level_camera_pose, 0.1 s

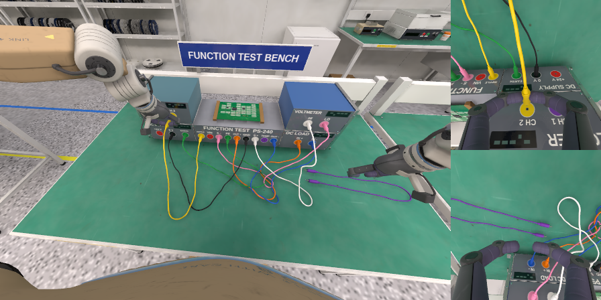R 403 398 235, 0 96 29, -100 0 -1, 19, tips 0 -18 130, 0 18 130. L -216 380 443, 5 90 43, -100 0 10, 7, tips 0 12 130, 0 -11 130. Base. Camera 1384, 0 77 64, 100 0 0
R601599309500596529400500499019t500500500i500500500 L446595361505590543400500510007t500500500i500500500 B500500500

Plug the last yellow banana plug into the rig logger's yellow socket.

Rt500499500 L447596364505590544400500510000t500492495i500514492
